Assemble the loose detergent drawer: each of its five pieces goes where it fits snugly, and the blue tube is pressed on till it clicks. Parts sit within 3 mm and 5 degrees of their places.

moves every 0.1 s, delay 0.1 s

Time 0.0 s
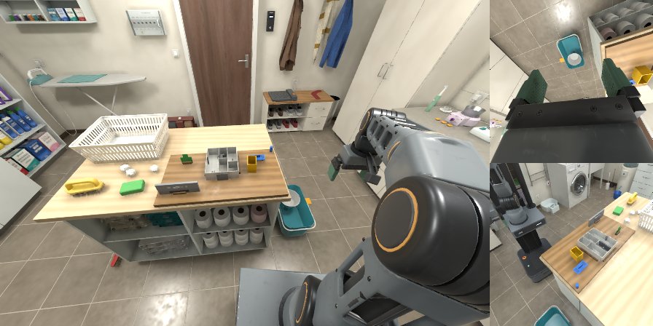C544 R581605335500600500400500507094e544541261

hold
B504500504
B513500516
B526501532
B539502548
R499501502 B548503559
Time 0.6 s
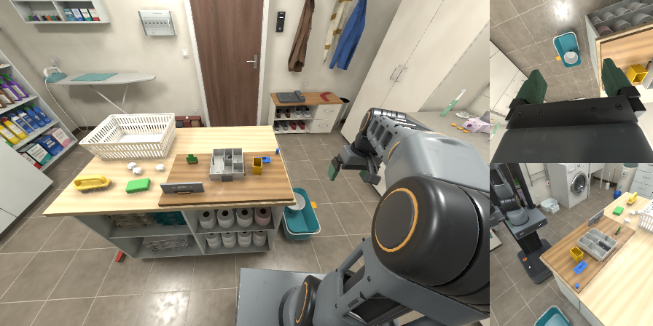C544 R581605336500600500400500507094e545541259

B555503566
R499500501 B559504570
B559504570
B557504568
B552503560
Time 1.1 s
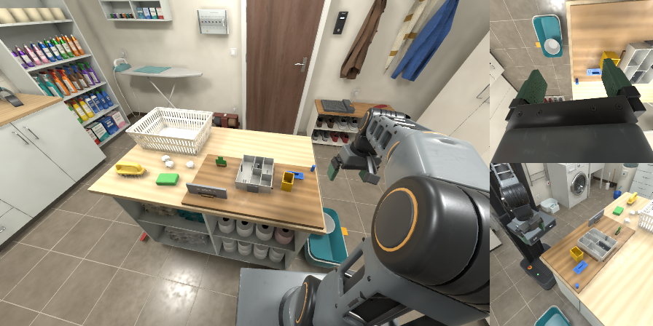C544 R581605336500600500400500507094e545541257

B542502548
R500499498 B531501535
B517501520
hold
R501500498
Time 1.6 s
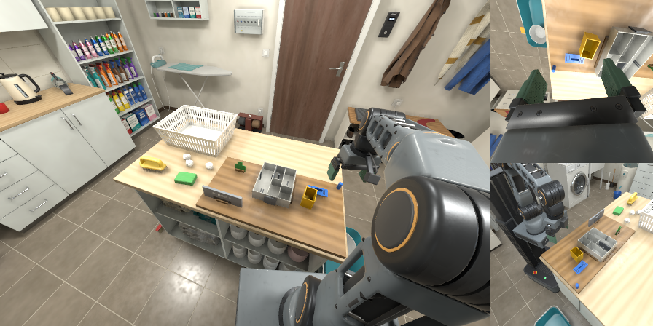C544 R581605335500600500400500507094e545541260

hold
hold
hold
hold
R496506505500502500474 B500500500
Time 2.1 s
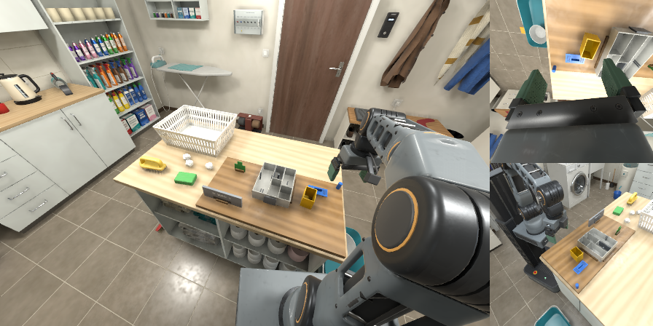C544 R581605335500600500400500507094e544541261

R492514510500505500500
R488525517500508500500
R485532521500510500500
R483536522500511500500
R484538520500512500500
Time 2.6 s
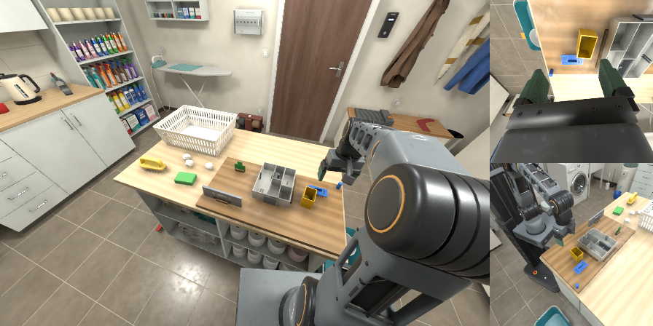C544 R576617343500600500402500520081e546542266

R486540517501512500500
R488541516501512500500
R491539512500511500500
R494536508500510500500
R497528504501507500500
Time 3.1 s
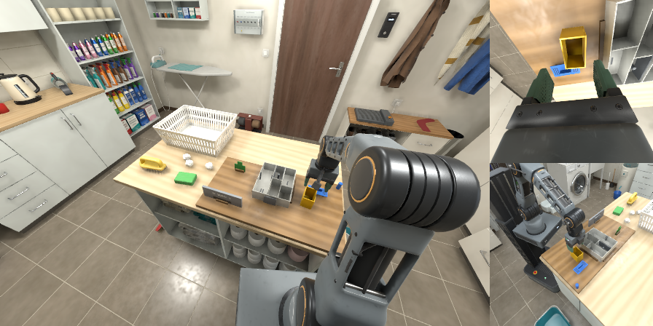C544 R569637351500600499408501540068e549546279

R499519501501505500500
R500509500
hold
hold
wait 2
R500500500
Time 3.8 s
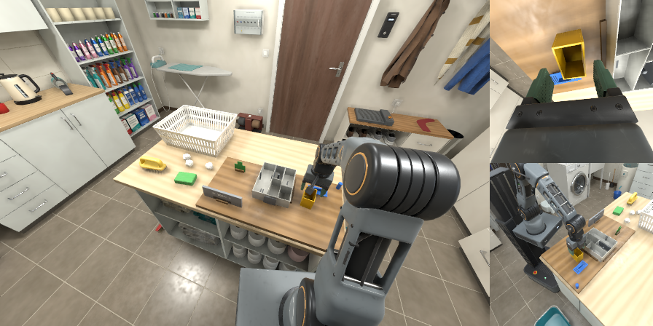C544 R569644352500600500411500546068e550548284

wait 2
R499508499
R499516498
R499519499
R499515499
R500509500
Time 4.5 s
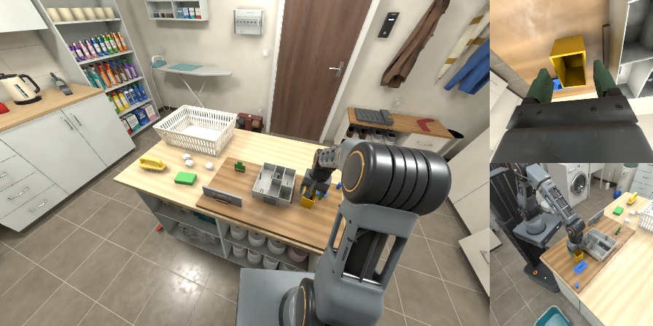C544 R568650352500600500411500546068e550549286

R500505500
hold
hold
R500500500
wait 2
R500500500500500500460
R500500500500500500460
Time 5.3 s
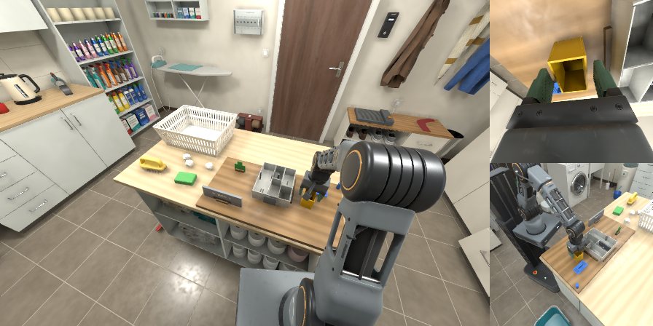C544 R568652352500600500411500546068e551550288

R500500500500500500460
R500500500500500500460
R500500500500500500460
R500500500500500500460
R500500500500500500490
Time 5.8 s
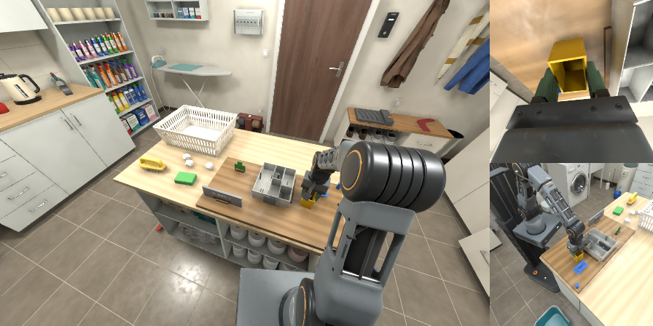C544 R568653352500600500411500546047e551550288

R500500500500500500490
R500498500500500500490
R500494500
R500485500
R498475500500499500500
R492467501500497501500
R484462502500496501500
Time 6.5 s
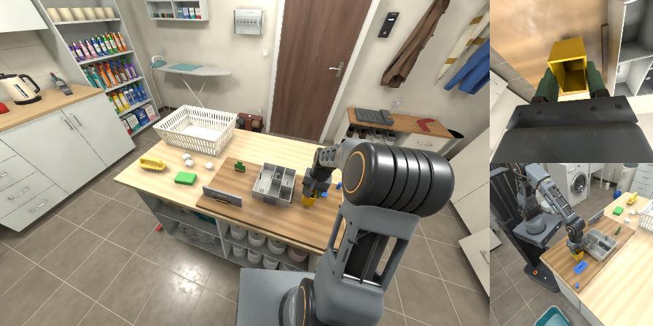C544 R568647351500600500411500545047e549548285

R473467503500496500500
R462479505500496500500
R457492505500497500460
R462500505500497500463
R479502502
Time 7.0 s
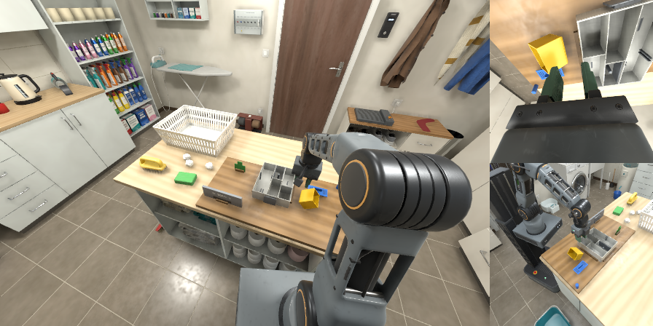C544 R553633353500600500408500539028e544545278

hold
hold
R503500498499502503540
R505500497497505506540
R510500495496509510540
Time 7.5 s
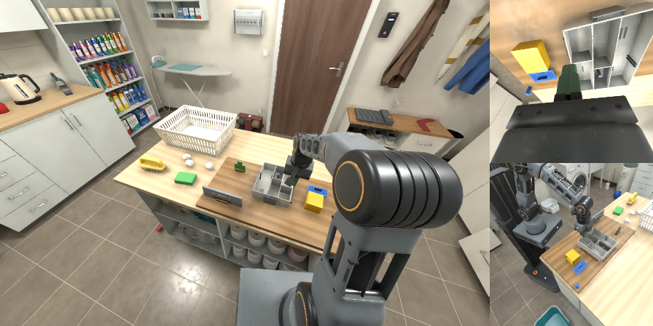C544 R548633354499600500408499538000e543545279

R513501494495511513540
R515501493494511514540
R515501494494511514540
R515502494494512514540
R515502493494512514540
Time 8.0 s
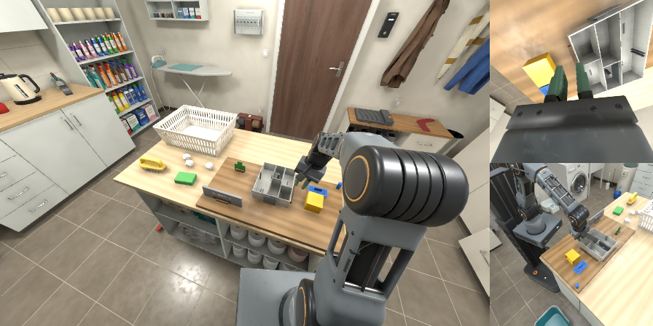C544 R554634351476597493419483556023e548546281

R515503493494512514540
R515503494494512514540
R515503494494512514540
R515503495495511514500
R515504495495511514500
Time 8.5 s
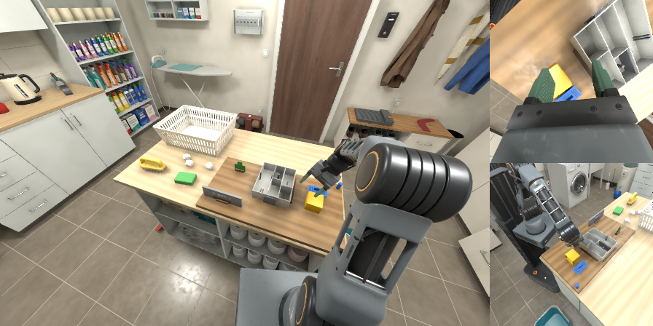C544 R562635347450586492439472574068e556549285

R515504495494512514500
R515504495494512514500
R514505495494511514500
R514506496494511514500
R513506497494512514500
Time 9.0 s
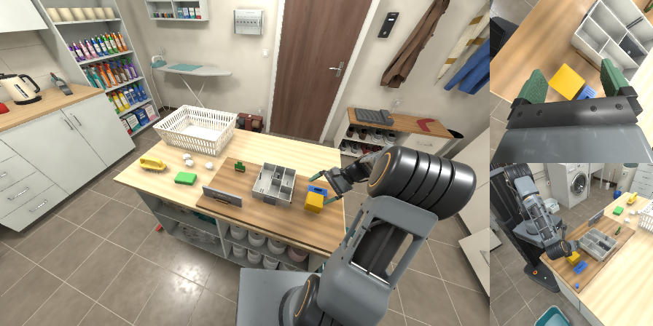C544 R570637345428569497465467588090e566554289

R513506497494512514500
R512506496494512514500
R511506497494512514500
R511506498494512514500
R510507499495512514500
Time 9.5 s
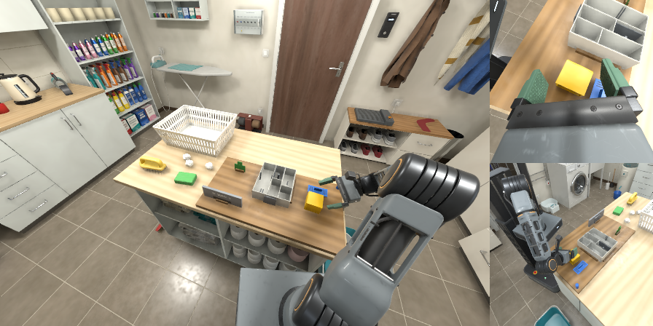C544 R577640343413549508493472596090e577561291

R509507499495511514500
R507508499494511514500
R506508500494512514500
R505508500494512514500
R505508500495511514500
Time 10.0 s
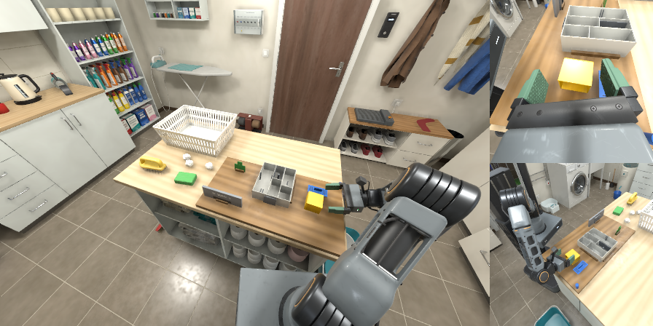C544 R581644342407526524520484597090e586569292

R503508501495510513500
R502508501495509511500
R500506501496507508500
R500504501498505505500
R500502501499503503500
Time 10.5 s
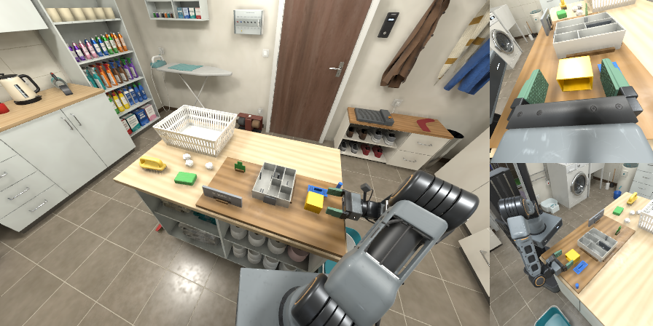C544 R583648343408509539539499592090e591575293

hold
R500500500500500500500
hold
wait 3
R496505501
R492509503
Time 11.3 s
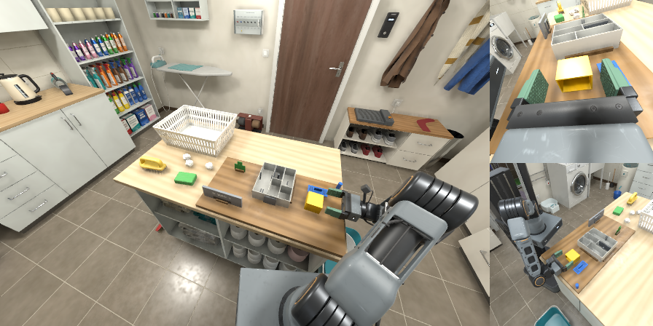C544 R583649343409507541541500591090e592575293

R491510504500500501500
R492507504
R494504503501500501500
R496502502
hold
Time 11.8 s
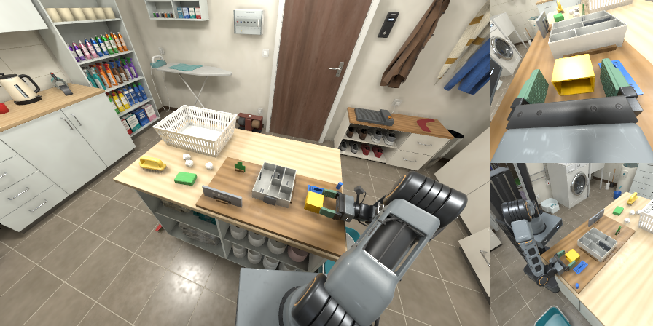C544 R579653345409505541541500591090e591578295

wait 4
R500500500500500500460
R500500500500500500460
R500500500500500500460
hold
R500500500500500500460
R500500500500500500460
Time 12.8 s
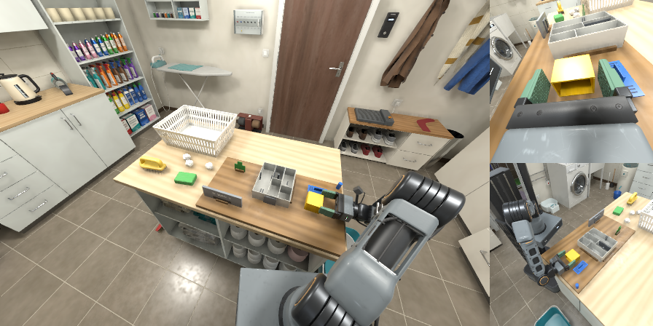C544 R579653345409505541541500591077e591578296

R500500500500500500460
R500500500500500500490
R500498500500500500490
R499494500500500500490
R499489500499500497500
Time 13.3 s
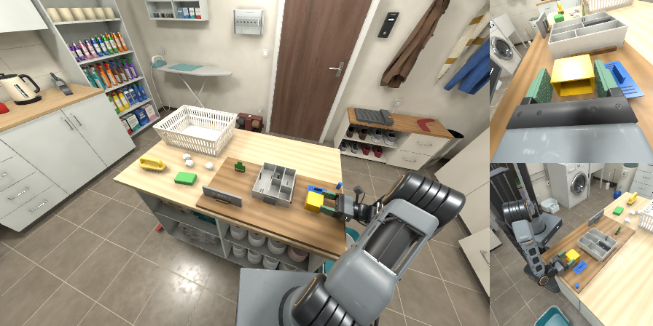C544 R579652345409505541541500591069e591578295

R499486500497500493500
R498483501495499488500
R495481501494499485500
R492480502494500484500
R490481502493500484500
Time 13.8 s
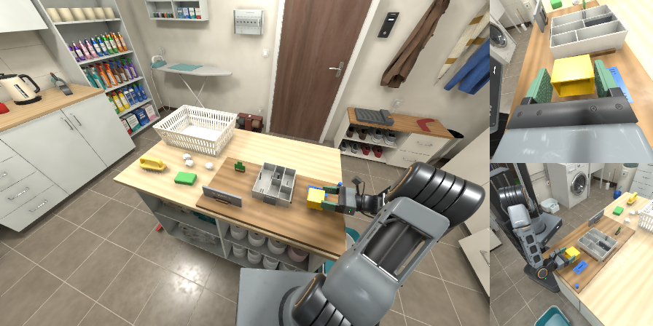C544 R577644345412525539540499591069e584566291

R488483503493499483500
R486485504494499483500
R484486505494500483500
R482487505493500484500
R481489505493499484500
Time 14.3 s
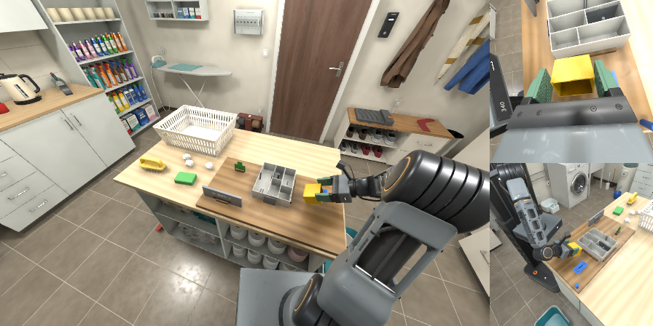C544 R569636348424556534540498592069e568552283

R480491505493499483500
R479493505493499483500
R478494506493499484500
R478496506493499484500
R478497506494500483500
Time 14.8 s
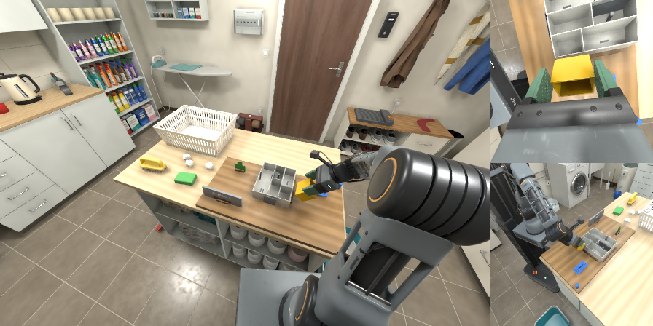C544 R558632351445580523538499593069e554545277

R478498506494500483500
R478500506493500483500
R479502507493499484500
R479503507494499484500
R480504506494500484500
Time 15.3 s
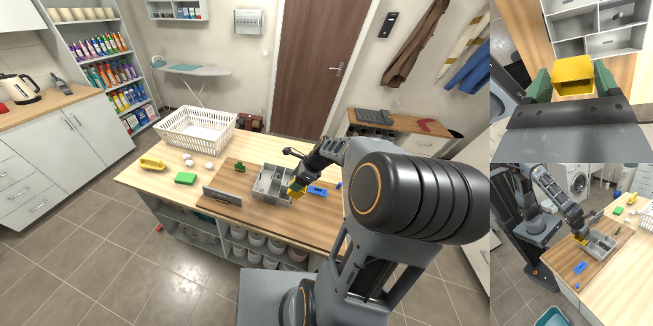C544 R547632354472595512537499593069e546544275

R481506505493500483500
R484507505494500484500
R487507505495500486500
R490506504496500489500
R493505503497499492500
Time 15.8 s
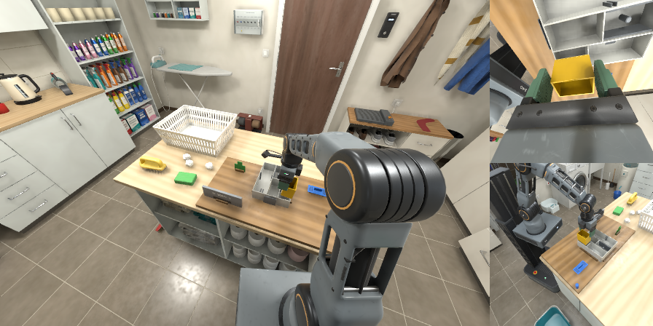C544 R538635357500600501536499593069e540545281

R496504501497499495500
R498502500499500498500
hold
R500499500500500500500
hold
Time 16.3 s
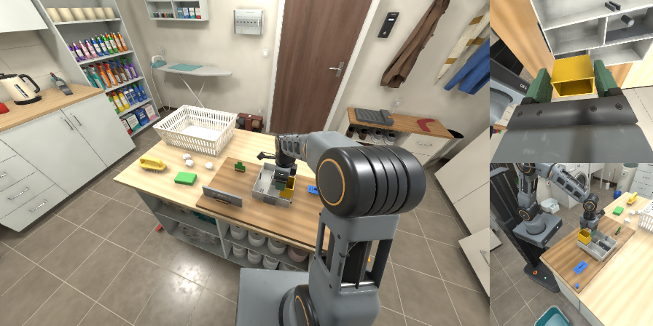C544 R536637357506600499536499593069e538547283

R500500500
hold
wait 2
R500502500
R499504499500500501500
R499506499
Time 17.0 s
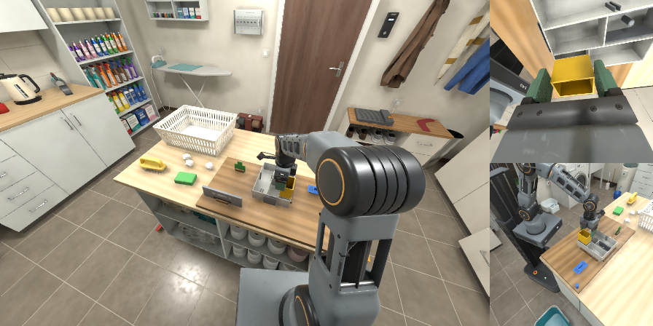C544 R536637357506600498536499593069e538547284

R500508500
R500511500
R500514500
R500517500
R500519500
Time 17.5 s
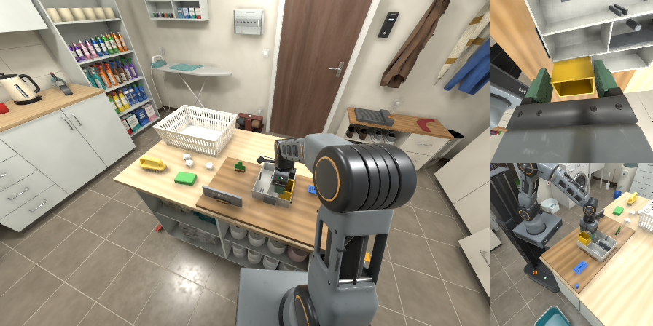C544 R536643357505600498536500593069e538548286

R500518500
R500516500
R500511500
R500507500
hold
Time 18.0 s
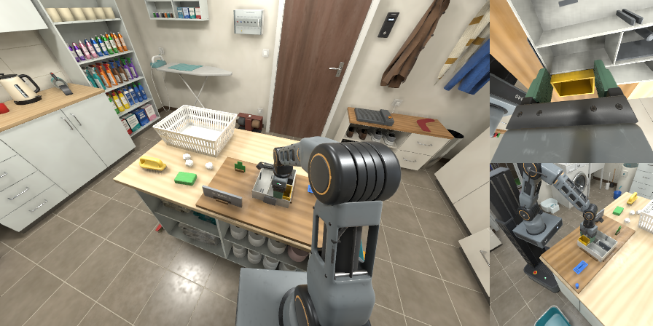C544 R536651357505600498536500593069e538550290

hold
hold
R500500500500500500512
hold
hold
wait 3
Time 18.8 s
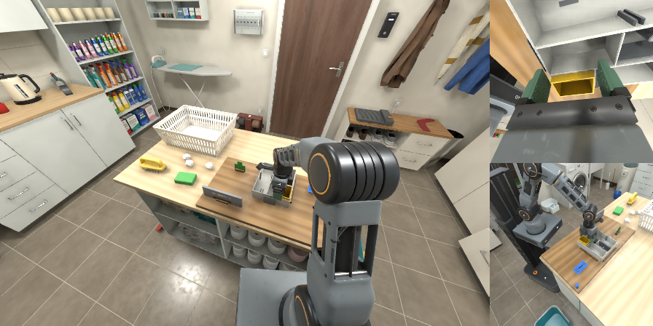C544 R536651357505600498536500593081e538550291

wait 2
R500491500
R502482500
R514480502
R528484505
R542492508500500501500
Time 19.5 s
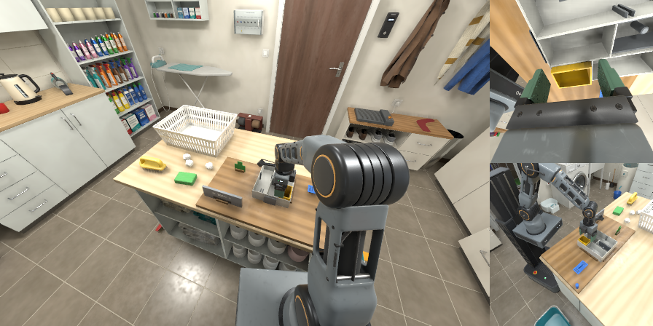C544 R538645357505600498536500593081e539549288

R551496510
R555499510500500501500
R555500510
R556500510500500501500
R556501510
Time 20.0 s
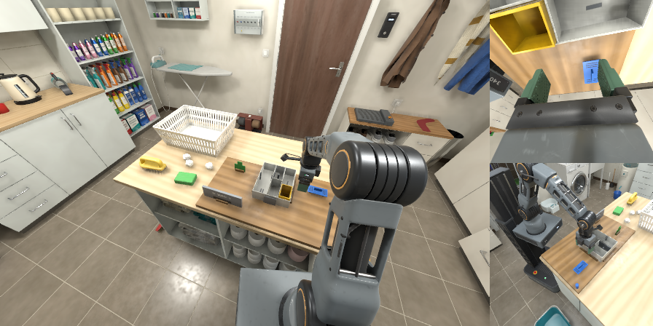C544 R564643362503600498536500593081e548551291

R556502510501500500500
R555502510501500500500
R554504510501500501500
R554507510
R550512510
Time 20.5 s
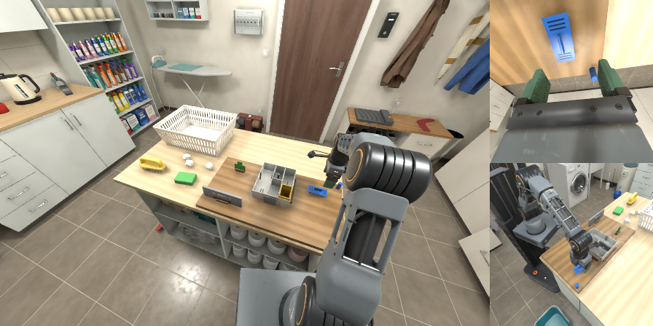C544 R594644367501600499536500593081e562558298

R541516508500500500500
R527518505
R514516503501500500500
R505510501
hold
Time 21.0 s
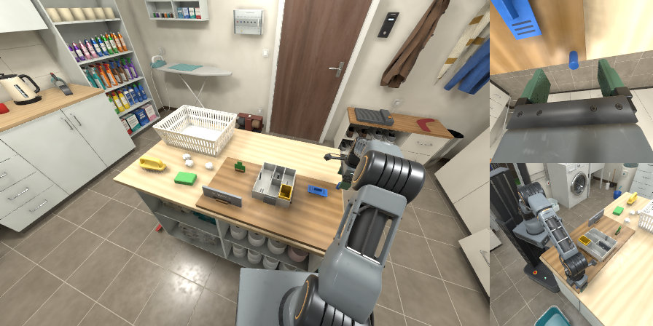C544 R612652370500600500536500593081e572569304

hold
hold
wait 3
R500505501500500500460
R500510502500500500460
R500513502500500500460
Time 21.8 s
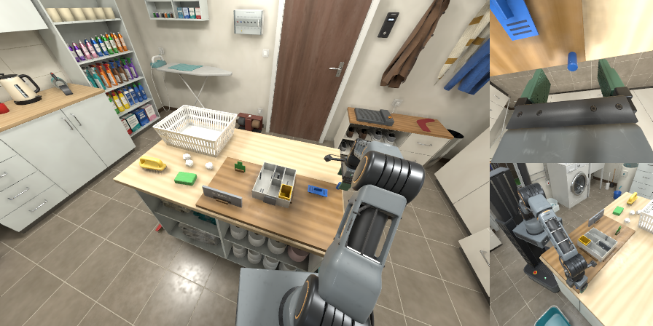C544 R613653371500600500536500593081e572569304

R500513501
R500510500500500500464
R500506500
hold
hold
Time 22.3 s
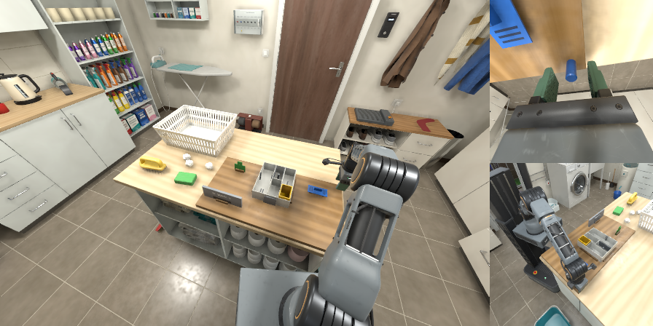C544 R613659371500600500536500593046e573572306

hold
hold
hold
hold
R500500500500500500462
hold
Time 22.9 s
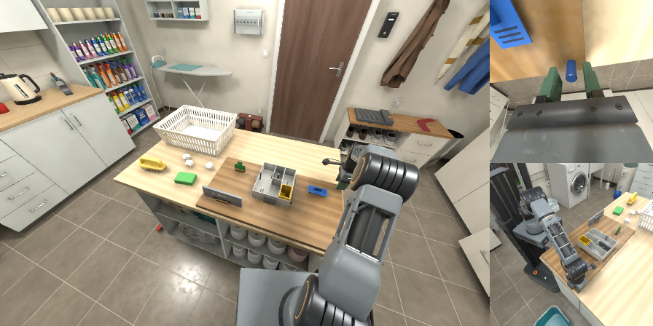C544 R613659371500600500536500593037e573572306

hold
hold
hold
hold
R500498500
R500494500
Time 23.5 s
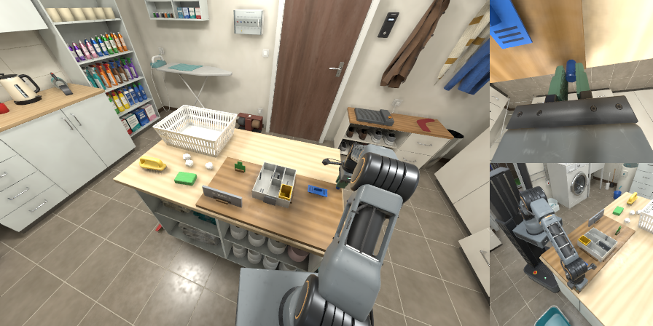C544 R613659371500600500536500593017e573572306

R498485501
R493473502
R482467504
R467466507
R455472509
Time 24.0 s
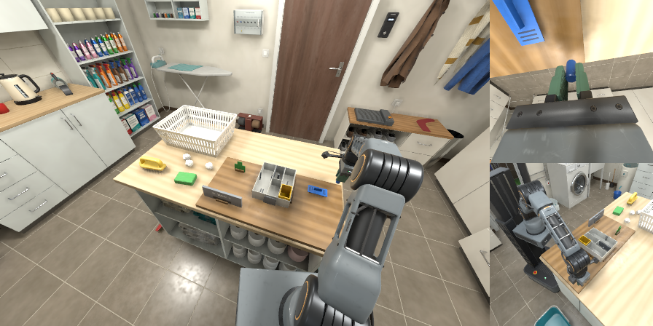C544 R607647372500600500536500593017e570567303

R448481510
R446489511
R445494512
R445497511
R445499512
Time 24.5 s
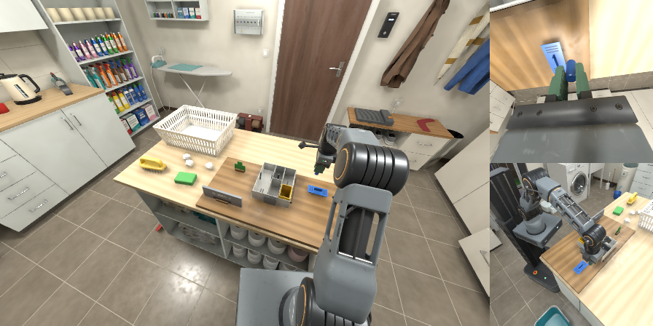C544 R579639378501600500536500593017e557560302

R445500512
R445501512
R447501511
R451503509
R462506508
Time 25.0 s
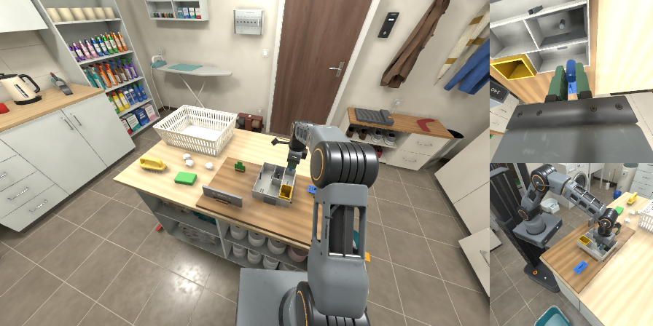C544 R550640384501600500536500593017e546561305

R475509505
R487508503
R495504501
hold
hold
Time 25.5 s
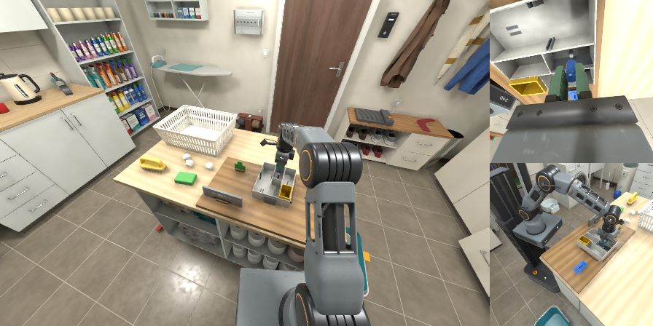C544 R541643386500600500536500593017e541563307

hold
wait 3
R500503500
R500508500
R500513500
R500515500
